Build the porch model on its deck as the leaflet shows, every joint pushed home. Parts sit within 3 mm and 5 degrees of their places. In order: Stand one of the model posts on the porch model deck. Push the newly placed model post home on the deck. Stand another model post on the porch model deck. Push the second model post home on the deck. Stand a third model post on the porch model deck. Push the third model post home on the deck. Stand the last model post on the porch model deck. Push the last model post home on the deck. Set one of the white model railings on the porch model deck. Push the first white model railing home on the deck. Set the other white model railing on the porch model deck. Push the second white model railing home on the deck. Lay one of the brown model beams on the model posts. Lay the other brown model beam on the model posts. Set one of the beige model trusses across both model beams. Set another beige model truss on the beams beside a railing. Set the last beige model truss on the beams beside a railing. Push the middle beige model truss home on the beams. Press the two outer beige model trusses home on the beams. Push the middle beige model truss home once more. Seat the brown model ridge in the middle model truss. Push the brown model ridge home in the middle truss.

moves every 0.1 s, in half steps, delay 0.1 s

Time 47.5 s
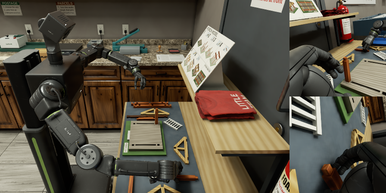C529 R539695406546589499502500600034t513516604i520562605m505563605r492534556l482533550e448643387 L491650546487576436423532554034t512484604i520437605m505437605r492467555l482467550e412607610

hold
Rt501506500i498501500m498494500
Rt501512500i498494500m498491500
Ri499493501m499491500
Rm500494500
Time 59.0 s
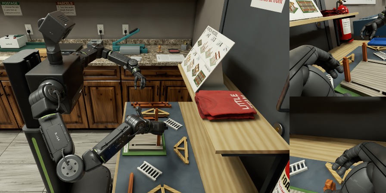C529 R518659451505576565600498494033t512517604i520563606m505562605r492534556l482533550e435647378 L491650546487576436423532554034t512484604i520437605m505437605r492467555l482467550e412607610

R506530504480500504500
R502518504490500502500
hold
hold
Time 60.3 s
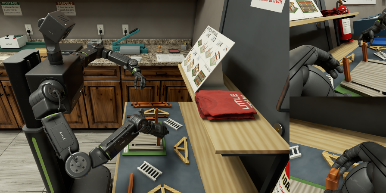C529 R520668455504582557600500494033t512517604i520563606m505562605r492534556l482533550e438650383 L491650546487576436423532554034t512484604i520437605m505437605r492467555l482467550e412607610

R498500500
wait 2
Rt502511500i498492500m498491500
Ri498493500
Rt501510500i499492500m498492500
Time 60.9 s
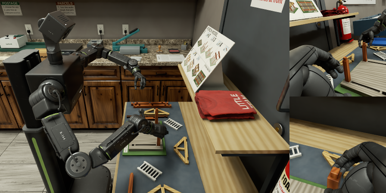C529 R520669455504582557600500494020t513524604i518557606m504556605r492534556l482533550e438650383 L491650546487576436423532554034t512484604i520437605m505437605r492467555l482467550e411607610

Ri499492500
Rt500504500m500495499
Rt500505500i499490499m501493499
Rt500508499i500488496m501493498
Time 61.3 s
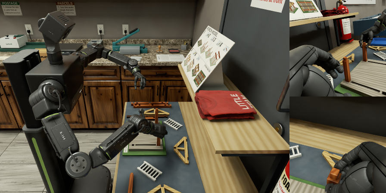C529 R520668455504582557600500494015t513525605i517552607m503553606r492534556l482533550e438650383 L491650546487576436423532554034t512484604i520437605m505437605r492467555l482467550e411607610

Rt500511498m501493497
Rt501515497i500490497
Rt501519494m500496497
hold
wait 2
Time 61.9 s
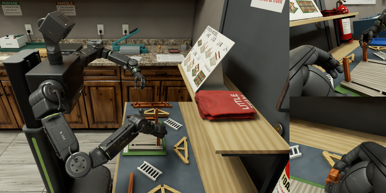C529 R520669455504582557600500494013t513526605i519551607m504552605r492534556l482533550e438650383 L491650546487576436423532554034t512484604i520437605m505437605r492467555l482467550e411607610

hold
hold
hold
R498500496
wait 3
R500500498500496500500
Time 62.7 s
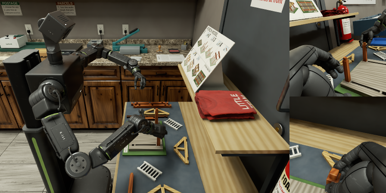C529 R520669455504582557600500494013t513526605i519552607m504552605r492534556l482533550e438650383 L491650546487576436423532554034t512484604i520437605m505437605r492467555l482467550e412607610

R500500500500494502500
R500500500500492502500
R500500500500490502500
R500500498500490502500
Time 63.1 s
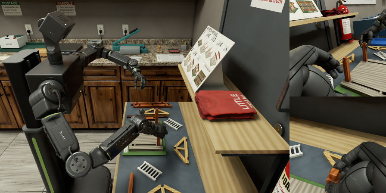C529 R520669455501582557600501498013t514526605i519552607m504552605r492534556l482533550e439649383 L491650546487576436423532554034t512484604i520437605m505437605r492467555l482467550e412607610

R500500498500490502500
R500500498500490500500
R500500500500492500500
R500500498500494500500
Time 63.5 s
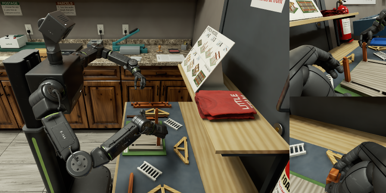C529 R520669455497582557600501504013t514526605i519552607m504552605r492534556l482533550e439648383 L491650546487576436423532554034t512484604i520437605m505437605r492467555l482467550e412607610

hold
hold
hold
Rt498502499i499492497m500500501
Rt499501500i500497499m500500501
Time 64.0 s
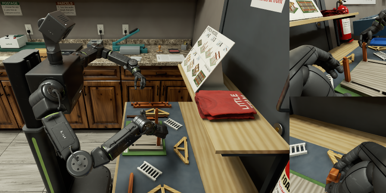C529 R520669455496582557600501505014t513526605i519551607m504552605r492534556l482533550e440648383 L491650546487576436423532554034t512484604i520437605m505437605r492467555l482467550e412607610

Rt501500500i500501500m500501500
R498498498t500500499i500502500m500501499
R500486490t500500499i499503500m500502499
R498474480498500500500t500499500i499503500m500503500
R494464468490500498500t500495500i499506500m500506500
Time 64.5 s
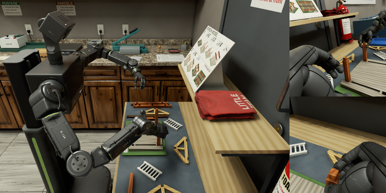C529 R520668454496582557600502505018t514523605i518554607m504554605r492534556l482533550e440647382 L491650546487576436423532554034t512484604i520437605m505437605r492467555l482467550e412607610

R486464458480502494500t500491499i501510499m500511500
R476472448468504490500t499493499m501509500
R464486440462504490500i502505499m501504500
R450504432458504490500m501499500e466466452
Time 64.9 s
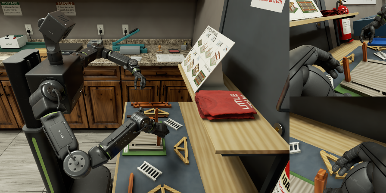C529 R519663448499588548600499504034t513517605i518562606m504563605r492534556l482533550e439644378 L491650546487576436423532554034t512484604i520437605m505437605r492467555l482467550e411607610

R440520424456504490500i501499500
R430534416454504488500
R424542412454502488500t500501500
R418550410454502488500
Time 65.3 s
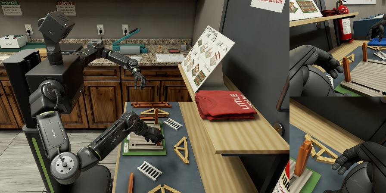C529 R510666434506597524600493502035t513515604i520563606m505563605r492534556l482533550e431638369 L491650546487576436423532554034t512484604i520437605m505437605r492467555l482467550e412607610

R418556412454504490500
R420560416454504490500
R426562422454504490500
R434564432456504490500
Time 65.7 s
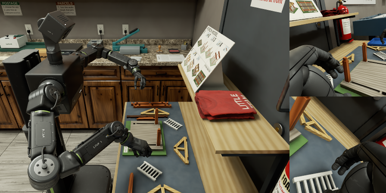C529 R497675418514599497599486503034t513516604i520562606m505563605r492534556l482533550e418632361 L490650546487576436423532554034t512484604i520437605m505437605r492467555l482467550e412607610

R442562444460504490500
R458552460470502492500
R472540474480502494500
R486524486488500498500
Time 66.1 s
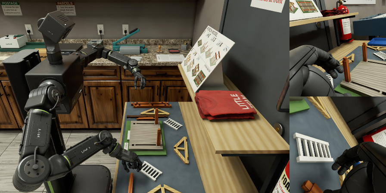C529 R487685407519595474598481505034t513516604i520562606m505563605r492534556l482533550e410630358 L491650546487576436423532554034t512484604i520437605m505437605r492467555l482467550e412607610

hold
hold
hold
hold
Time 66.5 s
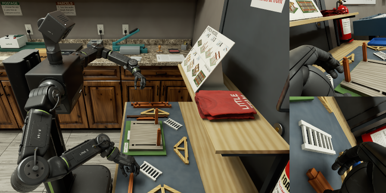C529 R485688405520593469598481506034t513516604i520562606m505563605r492534556l482533550e409631359 L491650546487576436423532554034t512484604i520437605m505437605r492467555l482467550e412607610

R498506500
R498516502502502500500
R498526502
R500532502
R500530500
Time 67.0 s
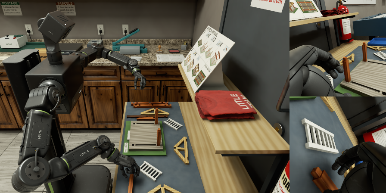C529 R485692406520593470598481505034t513516604i520562606m505563605r492534556l482533550e409634359 L491650546487576436423532554034t512484604i520437605m505437605r492467555l482467550e412607610

R498524500
R498514500
hold
hold
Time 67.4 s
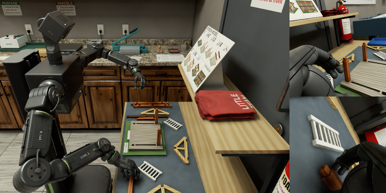C529 R485695406520593470598481505033t511517604i520562606m505563605r492534556l482533550e409635360 L490650546487576436423532554034t512484604i520437605m505437605r492467555l482467550e412607610

Rt502499501
Rt502498501
R500504498500500498500
Rt503498501
Rt503498500
hold
R498500496t504498500
R498492496
R498476498t504498501
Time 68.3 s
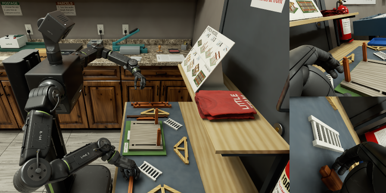C529 R485695406520593469598480505034t512516604i520562606m505563605r492534556l482533550e409635360 L491650546487576436423532554034t512484604i520437605m505437605r492467555l482467550e412607610

R498460500
R498454500t499500500
R498458500t498501500
R498472500
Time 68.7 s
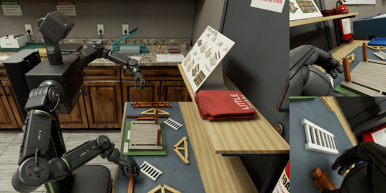C529 R485690406520593470598480505036t515515605i520562606m505563605r492534556l482533550e409633359 L491650546487576436423532554034t512484604i520437605m505437605r492467555l482467550e412607610

R498484500
hold
hold
hold
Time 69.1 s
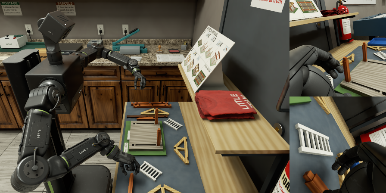C529 R485686406520593470598480505035t513515605i520562606m505563605r492534556l482533550e409631358 L491650546487576436423532554034t512484604i520437605m505437605r492467555l482467550e412607610

R498500498
R498504498
R498510498498500500500
R498514500
R498512500
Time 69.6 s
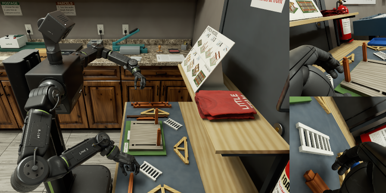C529 R485687406520593469598480505035t513515605i520562606m505563605r492534556l482533550e409632359 L491650546487576436423532554034t512484604i520437605m505437605r492467555l482467550e412607610

hold
hold
hold
R498508500
R498516500
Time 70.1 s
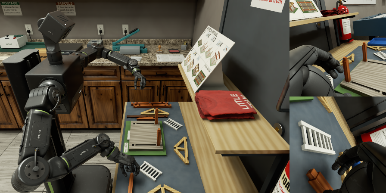C529 R485688406520593469598480505035t513515605i520562606m505563605r492534556l482533550e409632359 L491650546487576436423532554034t512484604i520437605m505437605r492467555l482467550e412607610

R498526500502500500500e504508504
R498532498
R500530498
R498524500
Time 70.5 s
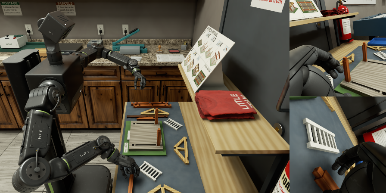C529 R485693406520593469598480505035t513515605i520562606m505563605r492534556l482533550e410634360 L491650546487576436423532554034t512484604i520437605m505437605r492467555l482467550e412607610

R498514500
hold
Rt501500500
R500506496
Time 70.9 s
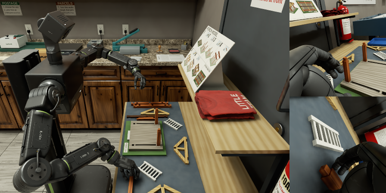C529 R485695406520593469598480505033t511517604i520562606m505563605r492534556l482533550e410635360 L490650546487576436423532554034t512484604i520437605m505437605r492467555l482467550e412607610

R500506496500500500500t502499500
hold
R500500496
R500492496t503499500
R500478498
R498460500
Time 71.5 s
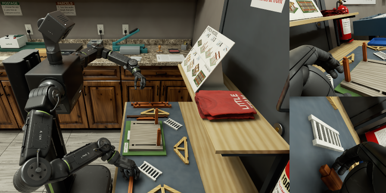C529 R485695406519593469598481505034t512516604i520562606m505563605r492534556l482533550e410635360 L491650546487576436423532554034t512484604i520437605m505437605r492467555l482467550e412607610

R498452500t499500500
R498458500
R498470500
hold
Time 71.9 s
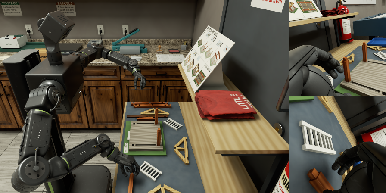C529 R485687406520593469598480505034t513516604i520562606m505563605r492534556l482533550e410631358 L490650546487576436423532554034t512484604i520437605m505437605r492467555l482467550e412607610

hold
hold
hold
R498502500
R498504500
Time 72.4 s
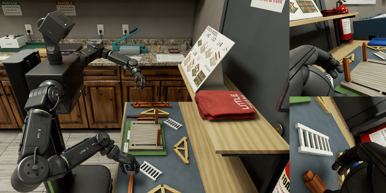C529 R485686406520593469598480505034t513516604i520562606m505563605r492534556l482533550e410630358 L491650546487576436423532554034t512484604i520437605m505437605r492467555l482467550e412607610

R498510498
R498514498
R498512498
hold
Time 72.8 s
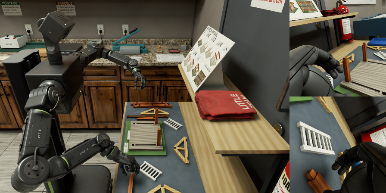C529 R485688405520593469598480505034t513516604i520562606m505563605r492534556l482533550e410631358 L491650546487576436423532554034t512484604i520437605m505437605r492467555l482467550e412607610

hold
hold
R500508500
R500516500
R500526500
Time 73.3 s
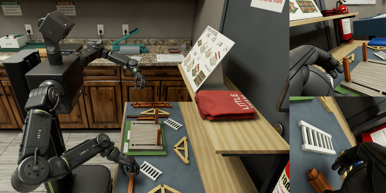C529 R485689405520593469598481505034t513516604i520562606m505563605r492534556l482533550e410632359 L491650546487576436423532554034t512484604i520437605m505437605r492467555l482467550e412607610

R500532500
R498530500
R498524500
R498514500
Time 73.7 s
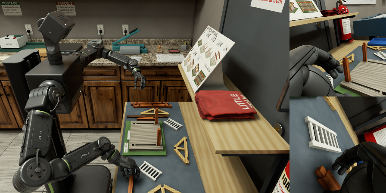C529 R485694405520593469598480505034t513516604i520562606m505563605r492534556l482533550e409635360 L491650546487576436423532554034t512484604i520437605m505437605r492467555l482467550e412607610

hold
hold
hold
Rt502498501i498494500m498494501
R498504498498500498500t502502501i498493501m498491501
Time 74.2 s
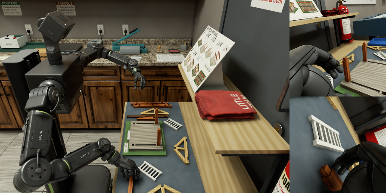C529 R485695406520593469598481505034t511516604i520562606m505562605r492534556l482533550e409635360 L490650546487576436423532554034t512484604i520437605m505437605r492467555l482467550e412607610

Rt503513501i499493501m499491500
Ri499491499
R500506496
hold
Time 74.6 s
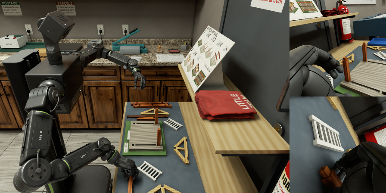C529 R485695406520593468598480505018t511524605i518554606m503554605r492534556l482533550e409636360 L490650546487576436423532554034t512484604i520437605m505437605r492467555l482467550e412607610

Rt503505499i500493499m500497499
Rm500496499
Rm500496499
Ri499495498m500496499
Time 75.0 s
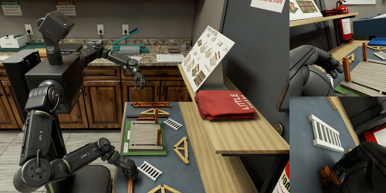C529 R485695406520593468598480505015t511524605i518551606m503553605r492534556l482533550e409636360 L490650546487576436423532554034t512484604i520437605m505437605r492467555l482467550e412607610

hold
Ri499496499
Ri500496499m500498499
Rm500499499
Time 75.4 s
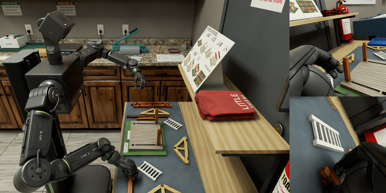C529 R485695406520593468598480505015t511524605i517551606m503552605r492534556l482533550e409636360 L490650546487576436423532554034t512484604i520437605m505437605r492467555l482467550e412607610

hold
R500500496m501499499
R500494496
R500484498t503505500m501499500
R498470498
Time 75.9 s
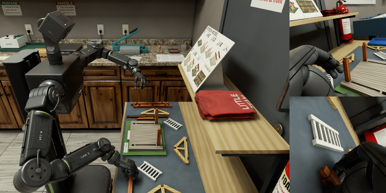C529 R486694405520593468598480505015t513524606i518551606m504552605r492534556l482533550e409635360 L491650546487576436423532554034t512484604i520437605m505437605r492467555l482467550e412607610

R498462500t501506499m499500501
R498466500m498500501
R498474500t500506499m497500500
Rm499500500
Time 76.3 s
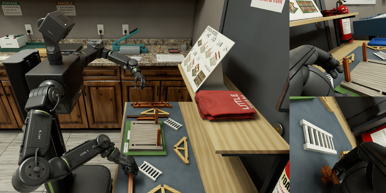C529 R485689405520593468598480505016t513524606i518551606m503553606r492534556l482533550e410633359 L490650546487576436423532554034t512484604i520437605m505437605r492467555l482467550e412607610

Rt500505499m501500499
hold
hold
hold
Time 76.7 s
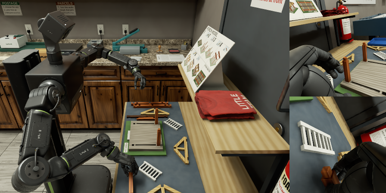C529 R485688406521593468598480505016t512524606i518551606m503553605r492534556l482533550e410632359 L491650546487576436423532554034t512484604i520437605m505437605r492467555l482467550e412607610

R498488500508500500500
R500476502518498500500
R500460510530498502500
R500448518540498502500
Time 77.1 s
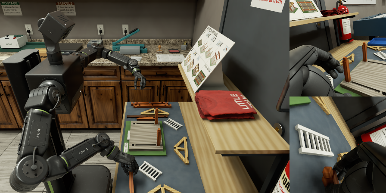C529 R485686406520594474598480504016t512524606i518551606m503553605r492534556l482533550e409630358 L491650546487576436423532554034t512484604i520437605m505437605r492467555l482467550e412607610

R498442528546500502500
R498442534546500502500
R498446544548498502500
R498450550548498502500
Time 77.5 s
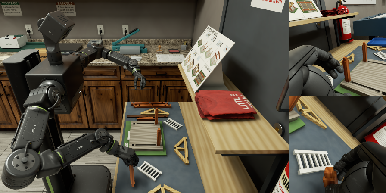C529 R485675413519598503598481499016t512524606i518551606m503553605r492534556l482533550e407619354 L491650546487576436423532554034t512484604i520437605m505437605r492467555l482467550e412607610

R498452556548498502500
R500456562548498502500
R500462566548498502500
R500466570548498502500
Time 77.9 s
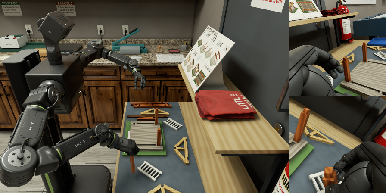C529 R485668424517594530599484495016t512524606i518551606m503553605r492534556l482533550e408617354 L491650546487576436423532554034t512484604i520437605m505437605r492467555l482467550e412607610

R498472570548498502500
R498476570548498502500e512528508
R498482568548500502500
R498488564548500502500
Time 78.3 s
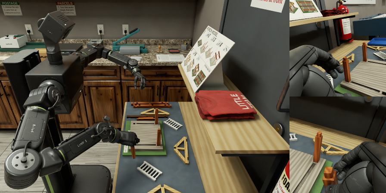C529 R485663437515582555599487491016t512524606i518551606m503553605r492534556l482533550e409622355 L491650546487576436423532554034t512484604i520437605m505437605r492467555l482467550e412607610

R498494560548498502500
R498500554546498502500
R498506548546498502500
R498512542544500502500
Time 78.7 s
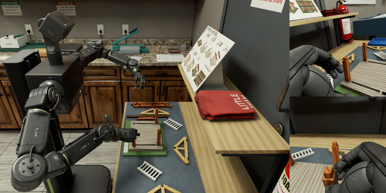C529 R485662448514564576599491489015t512524606i518551606m503553605r492534556l482533550e409630358 L491650546487576436423532554034t512484604i520437605m505437605r492467555l482467550e412607610

R498518532534500502500
R498520522524500500500
R498516512
R498508506506500500500
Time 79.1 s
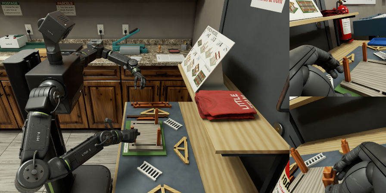C529 R485665452513551585599494488015t512524606i518551606m503553605r492534556l482533550e408637361 L491650546487576436423532554034t512484604i520437605m505437605r492467555l482467550e412607610

hold
hold
hold
R498498500494502502500
R498496500486504506500
